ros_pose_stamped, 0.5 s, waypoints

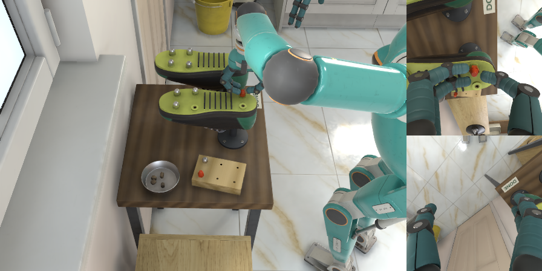R 420 -16 260, 0 0 -100, 0 100 0, 126, tips 0 -75 146, 12 74 147, -12 74 147. L 409 305 172, 0 0 -100, -88 -48 0, 14, tips 0 18 130, 12 -16 132, -12 -12 131. Base. Camera -38 994 971, 41 -48 -77, -76 -65 1
right_pose: {position: {x: 0.4203, y: -0.0164, z: 0.2599}, orientation: {x: -0.001, y: -1.000, z: 0.000, w: 0.001}}
right_gripper: {position: 0.1261}
right_thumb: {thumb_x: 0.0000, thumb_y: -0.0749, thumb_z: 0.1456}
right_index: {index_x: 0.0115, index_y: 0.0736, index_z: 0.1467}
right_middle: {middle_x: -0.0115, middle_y: 0.0736, middle_z: 0.1467}
left_pose: {position: {x: 0.4090, y: 0.3047, z: 0.1716}, orientation: {x: 0.860, y: -0.511, z: -0.001, w: 0.001}}
left_gripper: {position: 0.0145}
left_thumb: {thumb_x: 0.0000, thumb_y: 0.0178, thumb_z: 0.1299}
left_index: {index_x: 0.0115, index_y: -0.0156, index_z: 0.1317}
left_middle: {middle_x: -0.0115, middle_y: -0.0120, middle_z: 0.1308}
base: {forward: 0.0000, left: 0.0000, turn_left: 0.000}

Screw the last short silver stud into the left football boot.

right_pose: {position: {x: 0.4202, y: -0.0165, z: 0.2599}, orientation: {x: -0.001, y: -1.000, z: 0.000, w: 0.001}}
left_pose: {position: {x: 0.4036, y: 0.3738, z: 0.1933}, orientation: {x: 0.997, y: -0.082, z: -0.002, w: -0.001}}
left_gripper: {position: 0.0149}
left_thumb: {thumb_x: 0.0000, thumb_y: 0.0168, thumb_z: 0.1300}
left_index: {index_x: 0.0115, index_y: -0.0156, index_z: 0.1307}
left_middle: {middle_x: -0.0115, middle_y: -0.0150, middle_z: 0.1308}
base: {forward: -0.0001, left: 0.0000, turn_left: 0.000}
